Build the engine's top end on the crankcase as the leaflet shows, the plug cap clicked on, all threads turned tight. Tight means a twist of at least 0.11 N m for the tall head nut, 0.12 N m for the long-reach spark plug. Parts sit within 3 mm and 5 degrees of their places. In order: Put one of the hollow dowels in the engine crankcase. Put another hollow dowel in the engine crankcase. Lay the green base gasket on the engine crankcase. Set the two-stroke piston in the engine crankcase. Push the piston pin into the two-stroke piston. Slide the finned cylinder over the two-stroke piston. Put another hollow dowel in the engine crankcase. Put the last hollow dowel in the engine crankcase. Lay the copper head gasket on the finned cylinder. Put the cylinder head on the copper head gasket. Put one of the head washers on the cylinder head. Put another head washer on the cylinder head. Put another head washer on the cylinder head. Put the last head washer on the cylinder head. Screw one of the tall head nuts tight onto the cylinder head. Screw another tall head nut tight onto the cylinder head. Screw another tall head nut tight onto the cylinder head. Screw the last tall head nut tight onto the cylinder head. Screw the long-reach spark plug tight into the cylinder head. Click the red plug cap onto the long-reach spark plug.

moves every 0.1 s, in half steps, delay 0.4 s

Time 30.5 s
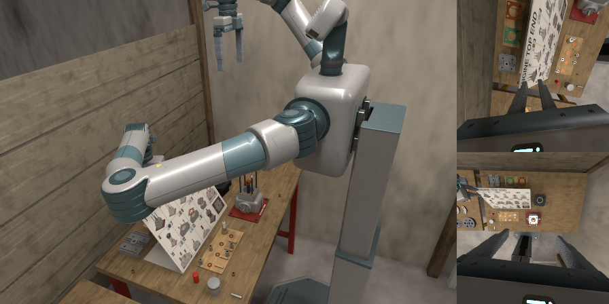C530 R497571535500600500552500585128e555520594 L417669461500600500600500493028e439599379

L424610452499496502500
L453634468
L473646484
L490654493499498502500
L497656497
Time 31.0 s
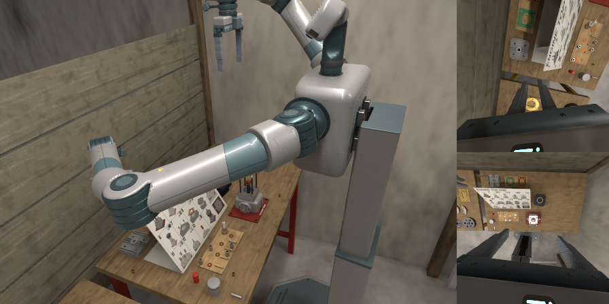C530 R497571535500600500552500585128e555520594 L394675446501600501600499495028e441599375

L502656501
L502656501
L504652501
L502642499
L502618499
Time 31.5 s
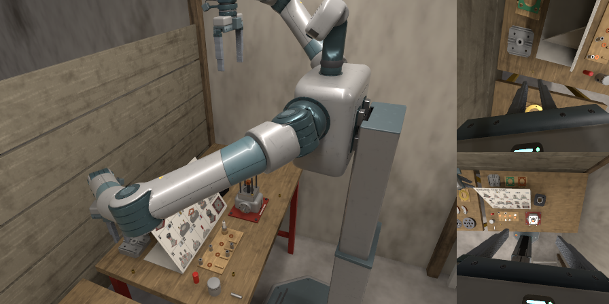C530 R497571535500600500552500585128e555520594 L389703443501600500600499497028e440609379

L504590501
L502556501
hold
hold
hold
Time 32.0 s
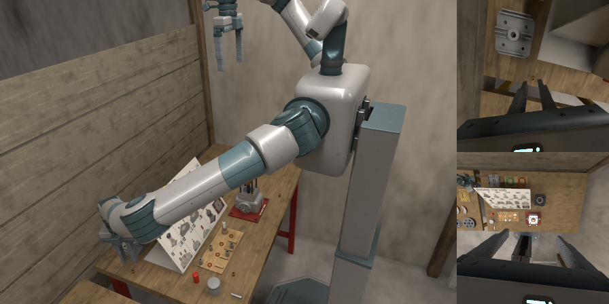C530 R497571535500600500552500585128e555520594 L389730443501600500600499497028e441623387

hold
hold
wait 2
L503498503
hold
hold
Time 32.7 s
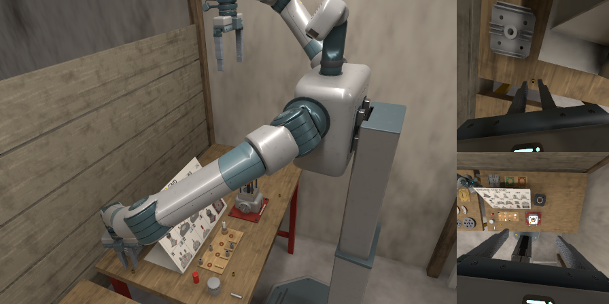C530 R497571535500600500552500585128e555520594 L389736443500600500600500497028e441627390

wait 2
L502516499
L504532495
L504542495
L501540496
L502528499
L502516499
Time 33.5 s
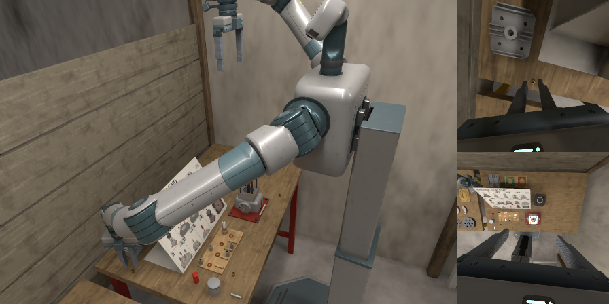C530 R497571535500600500552500585128e555520594 L389736443500600500600500497028e441627390

hold
hold
L502502501500500500472
hold
hold
